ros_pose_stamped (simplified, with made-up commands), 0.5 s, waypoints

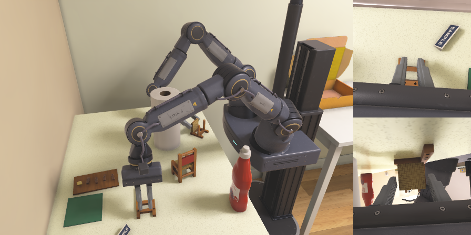R 368 22 44, -63 65 -43, -71 -70 0, 56. L 613 429 49, 1 37 -93, 100 -4 0, 18. Base. Camera 615 977 686, -15 -83 -53, -98 19 -2
right_pose: {position: {x: 0.3679, y: 0.0219, z: 0.0444}, orientation: {x: -0.779, y: 0.327, z: 0.493, w: 0.208}}
right_gripper: {position: 0.0563}
left_pose: {position: {x: 0.6133, y: 0.4294, z: 0.0489}, orientation: {x: -0.709, y: -0.679, z: -0.137, w: 0.133}}
left_gripper: {position: 0.0175}
base: {forward: 0.0000, left: 0.0000, turn_left: 0.000}

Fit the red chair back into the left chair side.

right_pose: {position: {x: 0.3934, y: -0.0119, z: 0.0919}, orientation: {x: -0.758, y: 0.413, z: 0.450, w: 0.229}}
left_pose: {position: {x: 0.6134, y: 0.4294, z: 0.0484}, orientation: {x: -0.709, y: -0.679, z: -0.137, w: 0.133}}
